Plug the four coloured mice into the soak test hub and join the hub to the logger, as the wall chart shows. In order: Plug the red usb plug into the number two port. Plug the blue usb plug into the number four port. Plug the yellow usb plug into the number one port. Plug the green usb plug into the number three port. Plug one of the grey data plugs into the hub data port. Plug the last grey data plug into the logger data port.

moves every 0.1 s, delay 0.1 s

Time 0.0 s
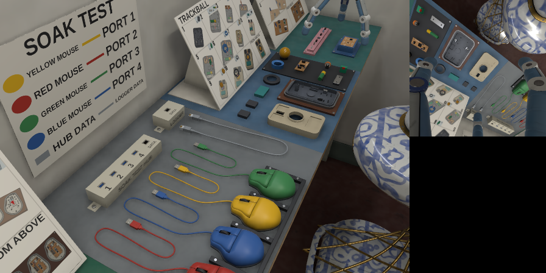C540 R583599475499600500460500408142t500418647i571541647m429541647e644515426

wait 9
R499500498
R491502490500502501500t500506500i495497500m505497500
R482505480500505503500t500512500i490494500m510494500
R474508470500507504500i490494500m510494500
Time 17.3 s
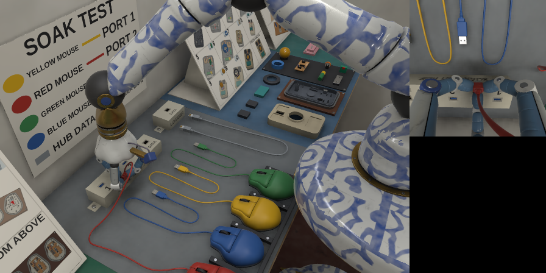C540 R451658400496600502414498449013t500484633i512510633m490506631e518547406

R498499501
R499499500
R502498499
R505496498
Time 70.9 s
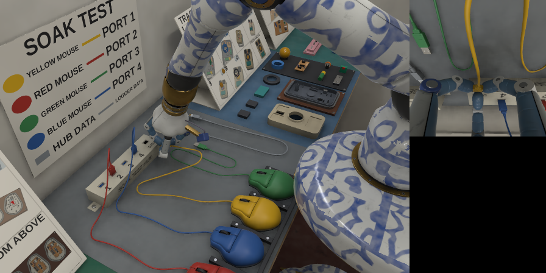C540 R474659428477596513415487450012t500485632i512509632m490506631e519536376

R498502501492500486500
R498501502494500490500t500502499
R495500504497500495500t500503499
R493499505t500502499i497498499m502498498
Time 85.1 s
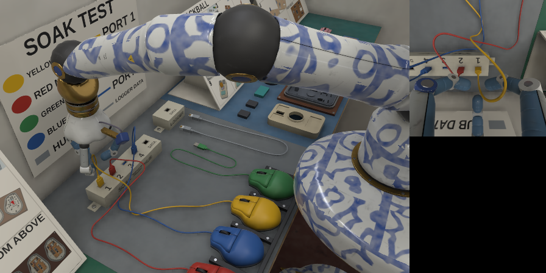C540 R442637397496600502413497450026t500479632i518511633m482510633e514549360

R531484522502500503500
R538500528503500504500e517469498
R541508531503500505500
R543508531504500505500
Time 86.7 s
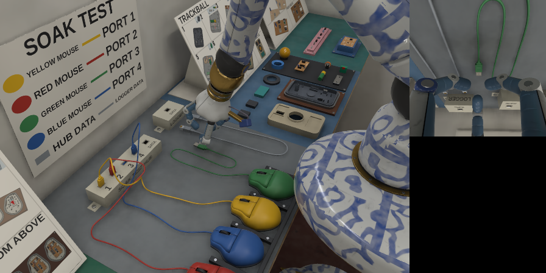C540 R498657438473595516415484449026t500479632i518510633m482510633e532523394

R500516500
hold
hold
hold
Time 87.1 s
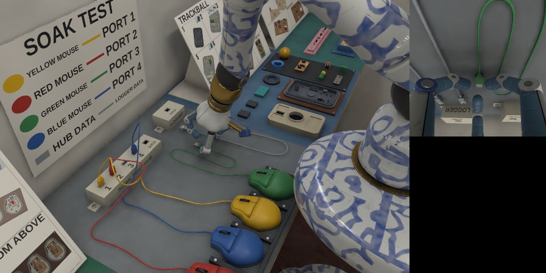C540 R498663438472595516416484449026t500479632i518510633m482510633e525530394

hold
R498501501500500501500
R496502501500499501500
R495503501
R495503501500499500500
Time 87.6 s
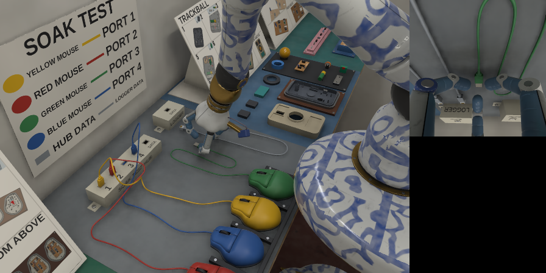C540 R496664439471594516416483448026t500479632i518510633m482510633e524531394

R497504500
R499505500
R500505500
R500505500
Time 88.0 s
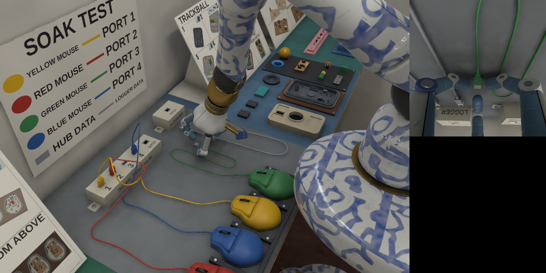C540 R496665439471594516416483448026t500479632i518510633m482510633e523532394

R500505500
R500504500
R500504500
R500500500
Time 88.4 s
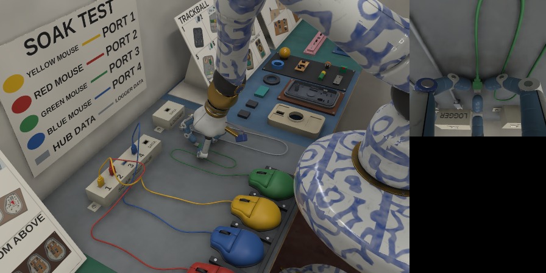C540 R496667439471594516416483448025t500479632i517510632m482510633e522534393

hold
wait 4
Rt500501500i499499500m502499500
Rt500505500i496498500m504498500
Rm504498500
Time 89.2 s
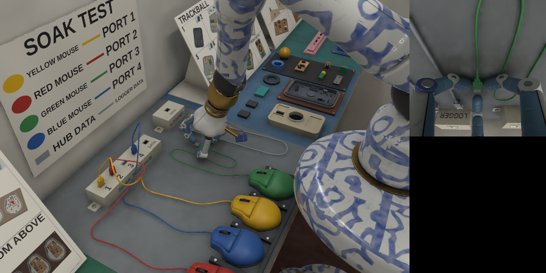C540 R496667439471594516416483448023t500481632i517510633m483509633e522534394

Ri496497500m504498500
Rt500499500i499499499m501500499
Rt500501499i497498498m503498498
Rt500503498i495497497m505497497
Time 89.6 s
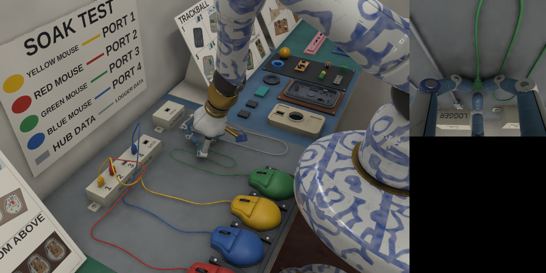C540 R496667439471594516416483448017t500483632i514508632m487508632e522534394

hold
hold
hold
R500501500
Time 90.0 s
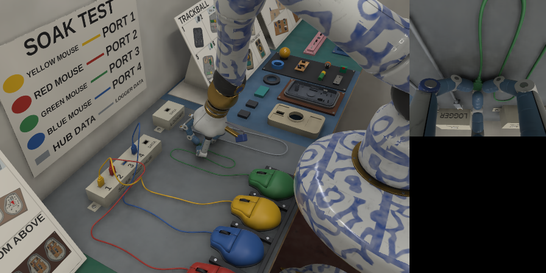C540 R496667439471594516416483448012t500483632i512509632m491505630e522534393

hold
hold
hold
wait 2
R498487499
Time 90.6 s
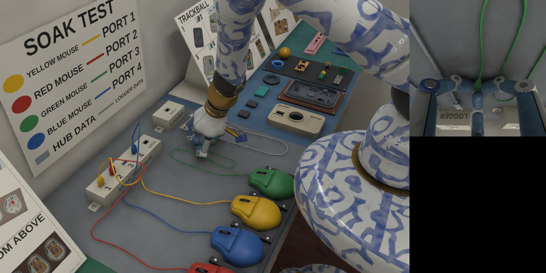C540 R496667439471594516416483448012t500484632i512510632m491505630e522534394

R493475496
R479474489501501501500
R465482482501502502500
R456486478501502502500e506493499
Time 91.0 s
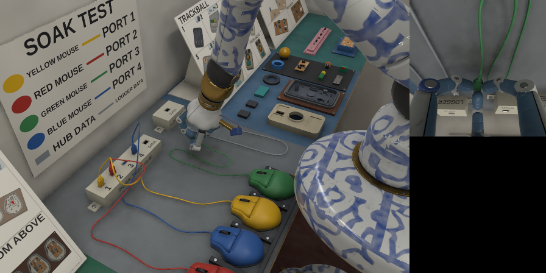C540 R490659435471594517416483448012t500484632i512509632m491505630e527527394

R456488480502501503500e495501481
R462493490503501505500e489507479
R470500499503501506500
R481505505503500506500
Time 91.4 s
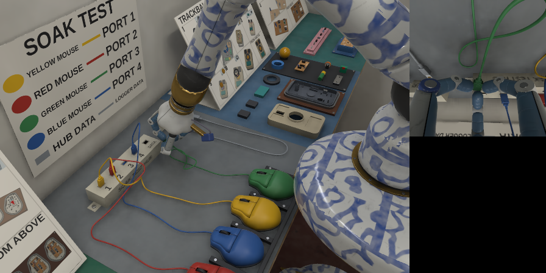C540 R473656429467592520416481449012t500484632i512510632m491505630e526527389

R490506503503500506500
R495503501503500505500
hold
R500500502
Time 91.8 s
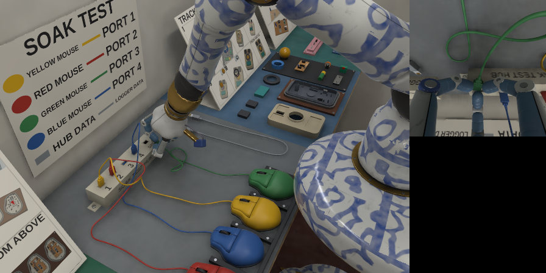C540 R469658430460589524418477448012t500484632i512510632m491505630e520534378

hold
hold
hold
R501501500
R500503500t500501499i499498499
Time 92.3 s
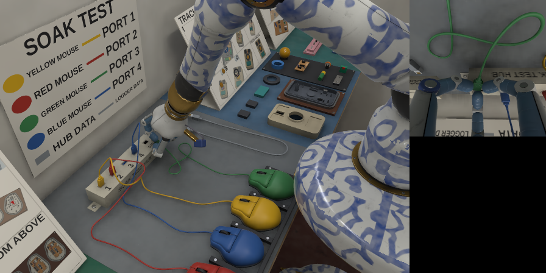C540 R469658431460589524417477449012t500484632i512510632m491505630e520534377

R500503500t500499500i501500500
R500503500i501501500m499501500
R500503500t500499500
R500503500t500499500
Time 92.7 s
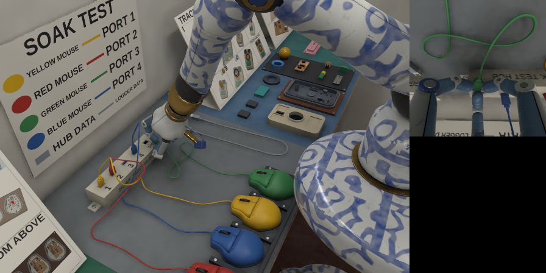C540 R469659431460589524417477449013t500483632i513510632m491505629e519536377

R500503500
Rm499500502
Rt500501500m499500502
hold
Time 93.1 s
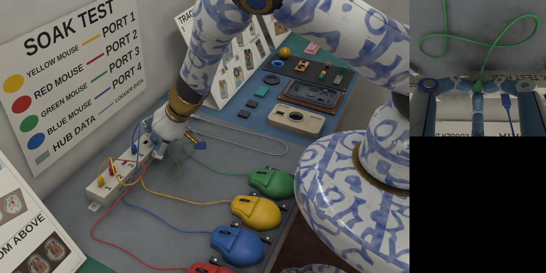C540 R469659431460588524417476449015t500482632i513511632m490506628e519536377

Rm499500502
Rt500501501i501498500m496502504
Rt500502499i498496498m500500501
Rt500505498i494494496m504498499
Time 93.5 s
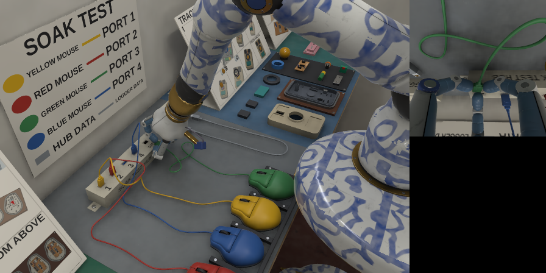C540 R469659431460588524417476449015t500483632i513510632m489506629e519536376

Rt500507496i491493494m507496497
R502500499
R506496496500500499500
R510495494498500497500t500506497m504498500
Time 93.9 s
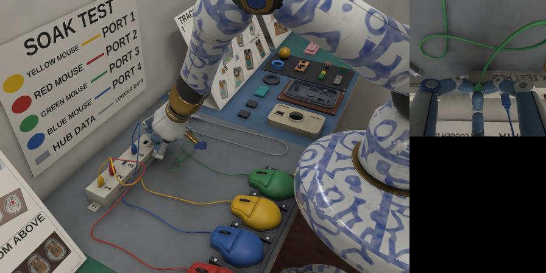C540 R469659430460588524417477449009t500485632i511509631m493504627e519536376

R513498493496500494500t500504498i496495497m498501503
R508500495495499493500e509488523
R501499498495499493500m497501503e497504492
R499500499495500491500t500502499i497495498m496501503
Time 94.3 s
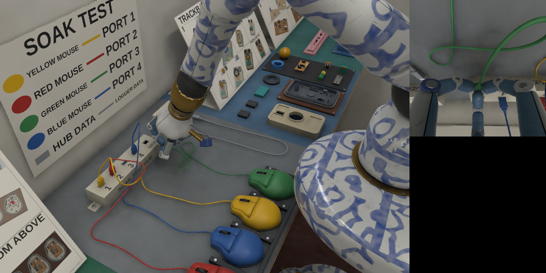C540 R473658428467592519416480449009t500485632i512509632m493504629e522531382

R500501500495501490500i498496498m497501503
R499501502494501489500i499496498
R498502501492500486500t500502499m499501501
R498502501492500486500i499497498
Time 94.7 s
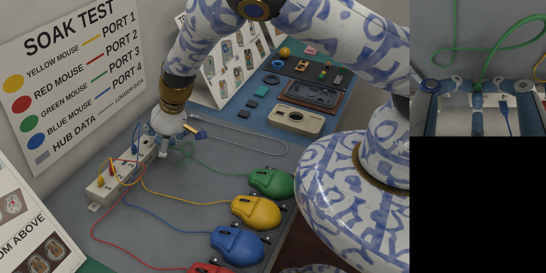C540 R474659428482598511414489451012t500484632i512509632m490505631e518538374

R498502502493500488500
R497501503496500493500
R494500504498500497500m500500499
R492498504m501500499
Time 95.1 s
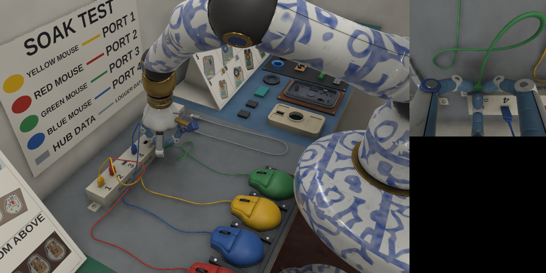C540 R473660428497600502413499451013t500484633i513509632m490506631e513547374

R492496504t500501499i498498499m500501500
R493495504
R494495504t500502499
R496496503i497497498m500499500
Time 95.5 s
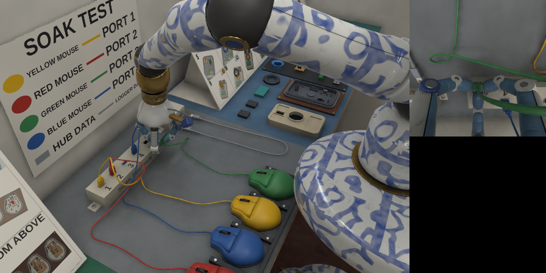C540 R470658430497600502413499451013t500484633i513509632m490506631e513548375

hold
R499499500t500503498
Ri497497498
hold
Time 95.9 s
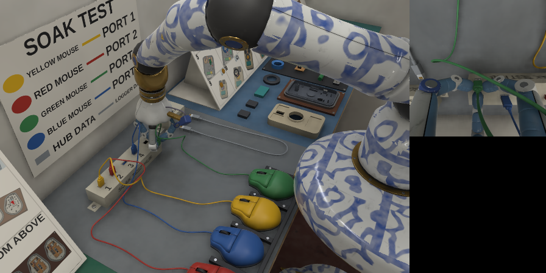C540 R469657430497600502413498451013t500484633i513509632m490505631e513548376

hold
hold
hold
R499499501
R498499501
